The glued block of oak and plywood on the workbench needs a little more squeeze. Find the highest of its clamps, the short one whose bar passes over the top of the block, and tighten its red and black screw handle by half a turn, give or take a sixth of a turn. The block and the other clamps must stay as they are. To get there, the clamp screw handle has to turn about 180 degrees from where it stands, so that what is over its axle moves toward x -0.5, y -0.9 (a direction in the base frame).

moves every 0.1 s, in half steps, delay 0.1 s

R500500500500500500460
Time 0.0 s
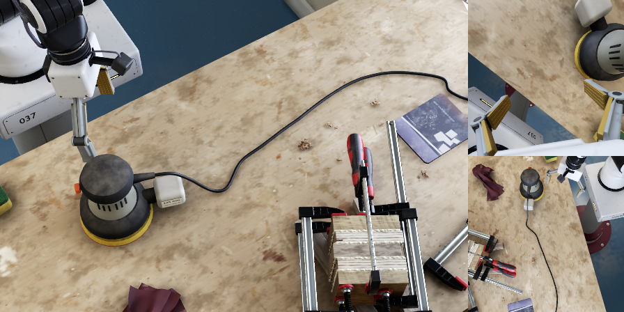C558 R441779436511599488494488401144

R511494504500498496460
R528484510498494489460
R555468518495490479500
R585452525493484468460
R611438528487476459460
R635428528480468454466
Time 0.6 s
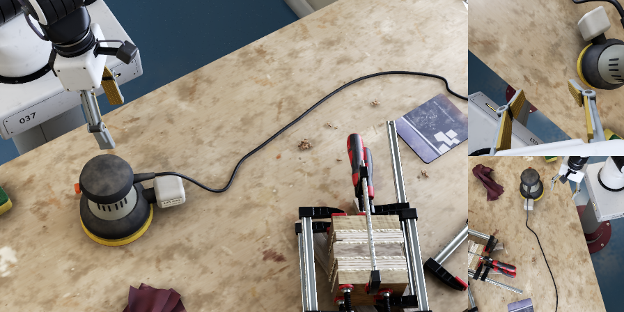C558 R448775439520597486497487401092

R649428523470462453500
R658432516459456455500
R636446507457462465500
R597464504466472477500
R561476503475482487500
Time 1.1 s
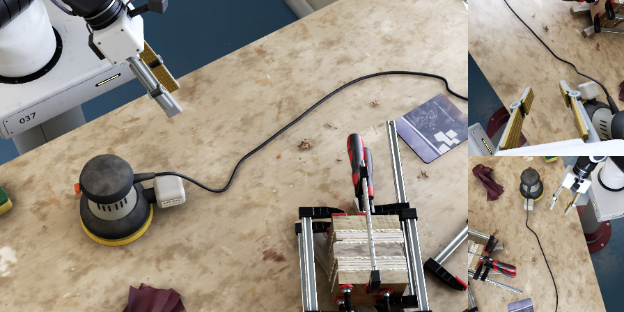C558 R475763442550584477514466407058

R540486502482488491500
R533490502485490494500
R532492501487492495500
R533490504487492495500
R531490503487492495500
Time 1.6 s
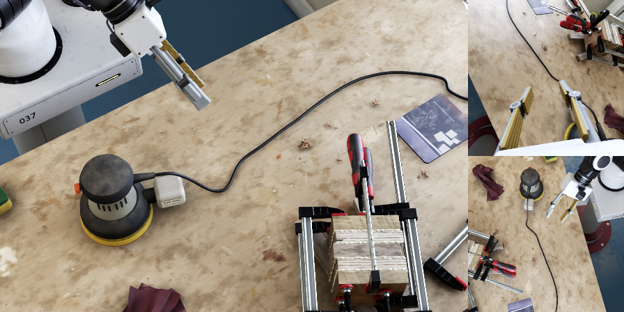C558 R485760442557577471521453414058

R529494502486492497500
R526494499486492497500
R526496499485492499500
R530492500484492498500
R549492499473490499500
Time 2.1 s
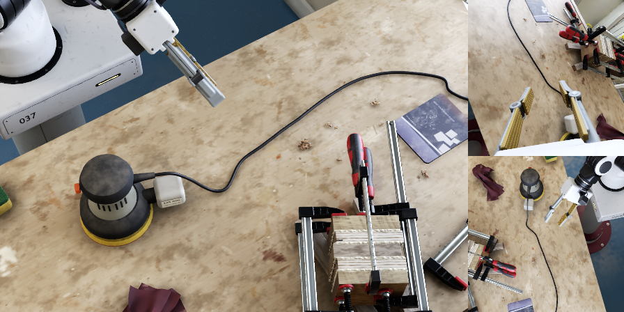C558 R490759442561573468524445420058

R568492500461488501500
R584492497451484501500
R593492496443486505500
R605492494436488511500
R613494495432494516500
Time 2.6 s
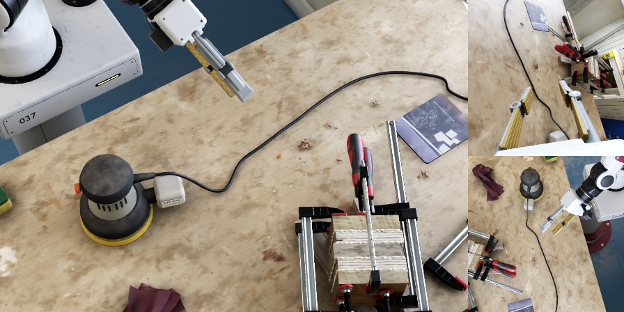C558 R503757441564563456530427439058

R613498495431502526500
R610500496431510532500
R604504496432520539500
R597508497435526542500
R589512496440530546500
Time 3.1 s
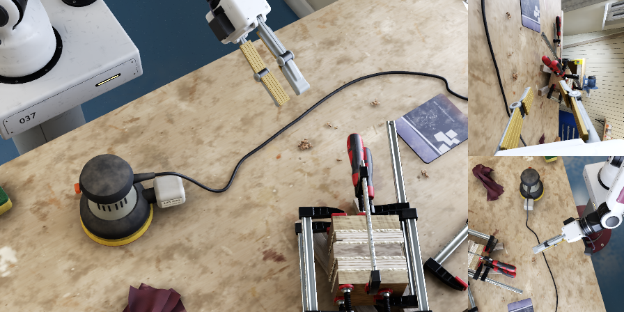C558 R525756440554547430544414475058

R580514497446532548500
R572516495452534549500
R567520493459534547500
R560524488466534545500
R550526486475530540500
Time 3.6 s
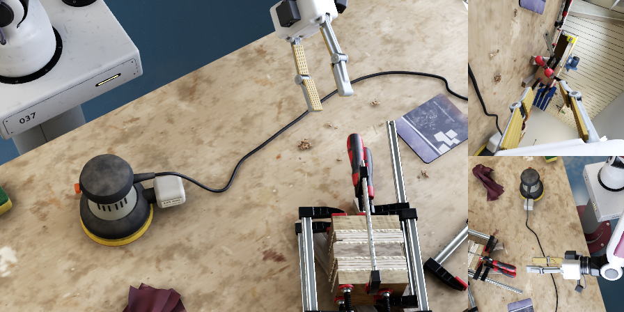C558 R541759439523530408566426492058

R539524487482524532500
R525518490489516519500
R513510494494508511500
R505504498
hold
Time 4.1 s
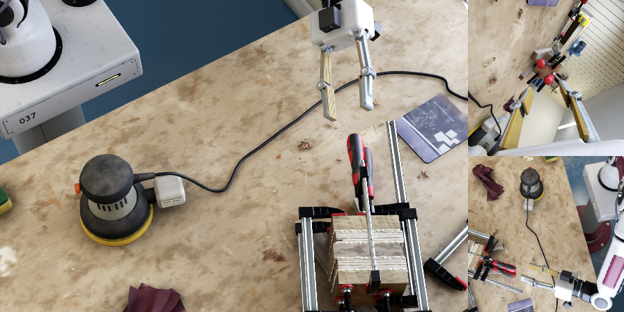C558 R548763437502522402579440489058

hold
hold
R503502492496500499500
R502504484492500499500
R503508469487500500500
R504512459485498501489
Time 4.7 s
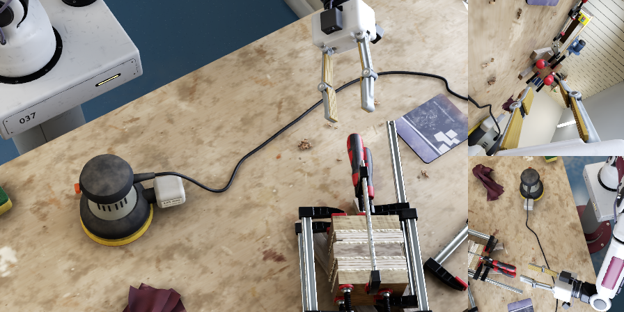C558 R549763436502520402579440490058

R506512449481498499500
R505514444481498499500
R506510443481500499500
R504506442481500499500
R504502448485500499500
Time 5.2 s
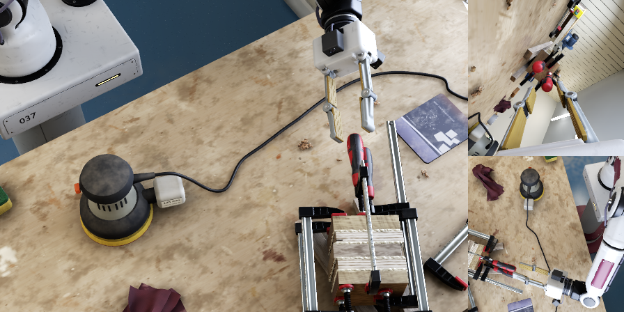C558 R549765427503508400579439497047

R502500454487498500500
R502498465
R501500475
hold
hold
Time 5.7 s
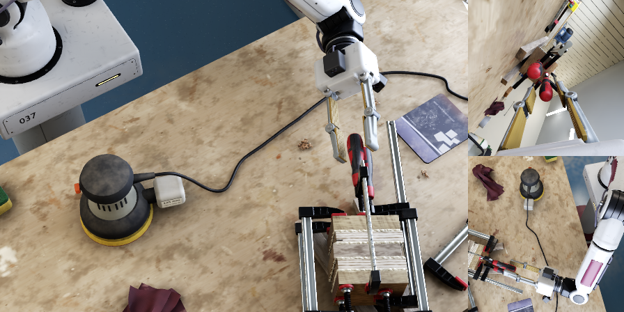C558 R550766418503501400579438502047

hold
R500500500500500500460
R500500500500500500460
R500500500500500500460
R500500500500500500460
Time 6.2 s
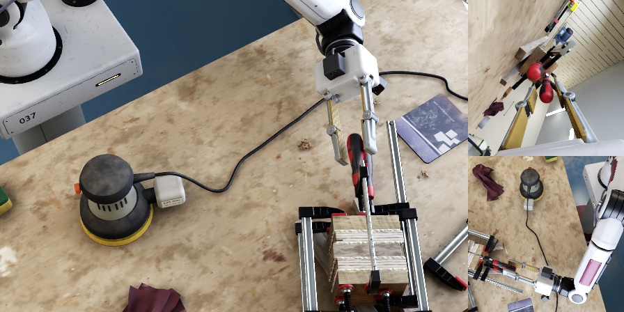C558 R550766417503500400579439502031

hold
hold
hold
hold
R500500500501500475500
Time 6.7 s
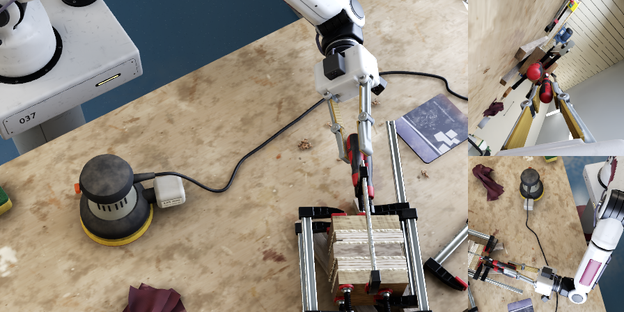C558 R550766417503500400579439502025

R500500500500500447500
R500500500502502418500
R500500500503502399500
R500500500503500388500
R500500500504500384500
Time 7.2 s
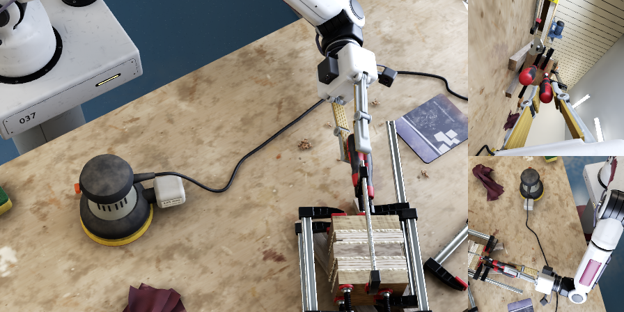C558 R550766417503500400547412502025

R500500500503500382500
R500500500504500380500
R500500500505500381500
R500500500505500381500
R500500500505500381500
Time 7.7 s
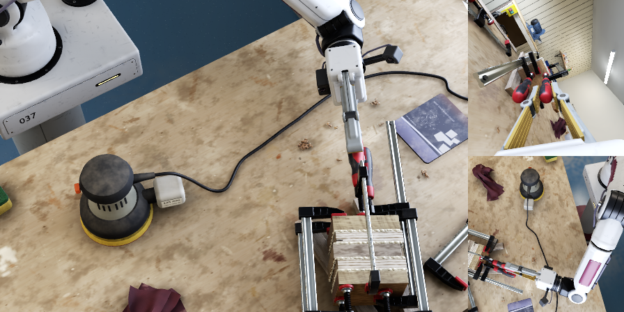C558 R550766417503499400471404500025

R500500500505500381500
R500500500505500381500
R500500500505498381500
R500500500505498381500
R500500500505498381500
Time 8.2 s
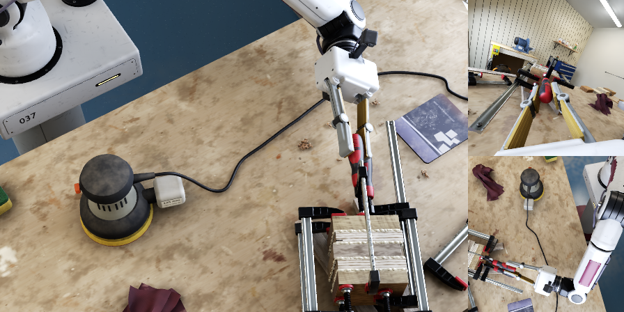C558 R550766417503499400412453498024

R500500500505498381500
R502500501505498381500
R502500501504498384500
R502500501504498397500
R502500501503498416500
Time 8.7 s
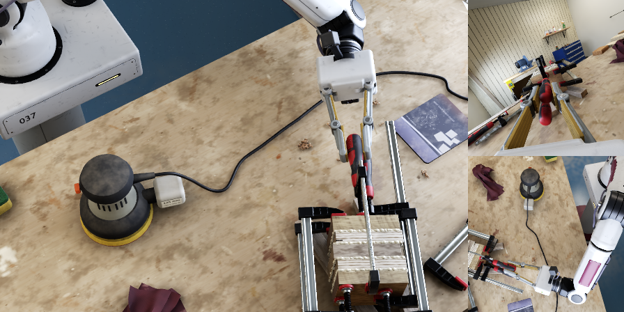C558 R550766417502499400404528498025

R500500500504498444500
hold
hold
hold
hold
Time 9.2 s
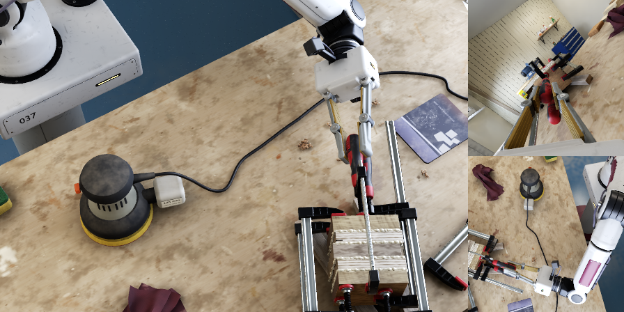C558 R550766417502500400416555498025

R502500501501498498521
hold
hold
hold
hold
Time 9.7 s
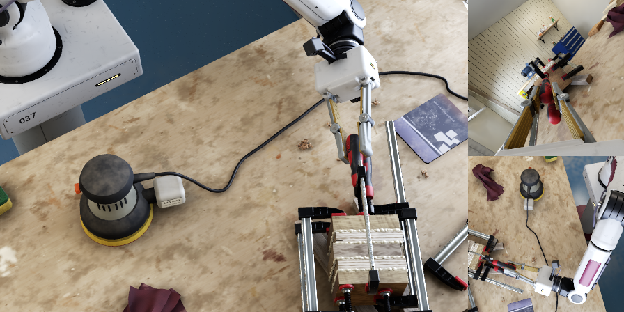C558 R550766417503500400417555498031

R500500500501500498500
hold
R499500508500500500500
R499500521499500502500
R499500544
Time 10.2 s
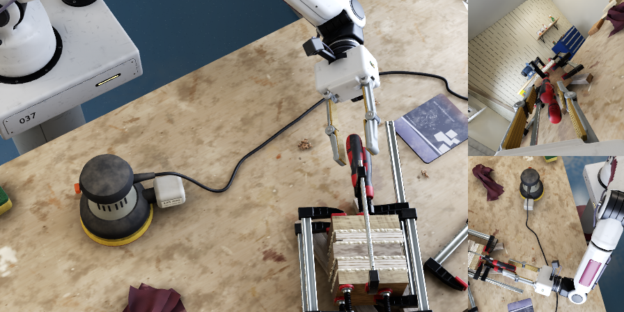C558 R550766417503500400417556498046

R497500565
R494496581502500501500
R488490590506500500519
R477476587513500499500
R465462579520502499540
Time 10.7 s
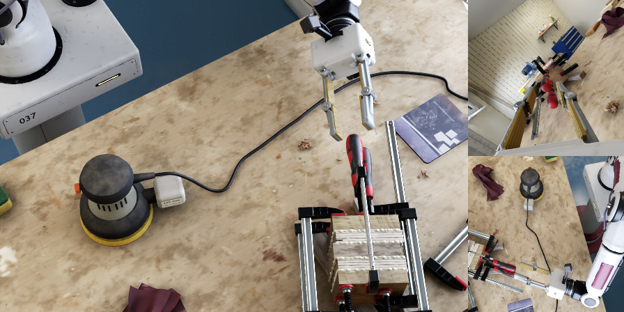C558 R549765431503501400417555498046

R451450563526502499540
R441444544530502500540
R438448529530502500540
R442456513525502501540
R457470506519502501540
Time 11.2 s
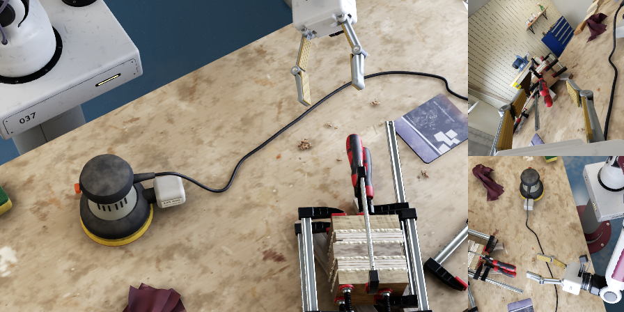C558 R539756441503518402417555507095

R476482502510500502538
R489494500
hold
R498500499500502500500
hold
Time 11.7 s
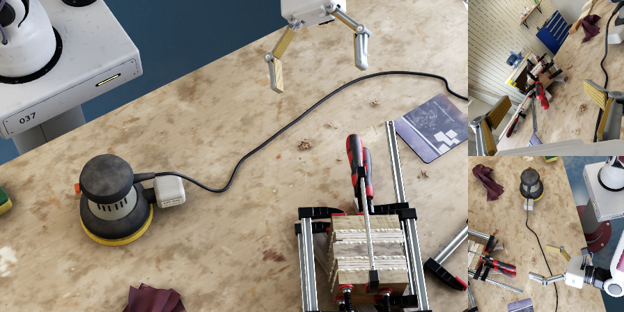C558 R535753442503524403417554511144

hold
hold
hold
hold
hold
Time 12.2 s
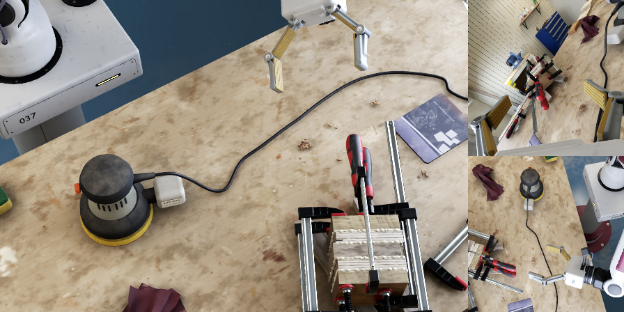C558 R535753442503524403417554511144

hold
hold
hold
hold
hold
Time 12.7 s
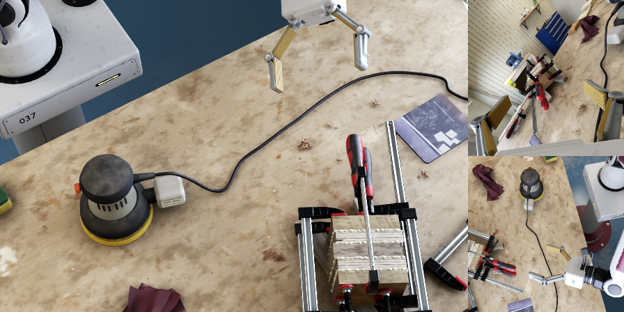C558 R535753442503524403417554511144

done
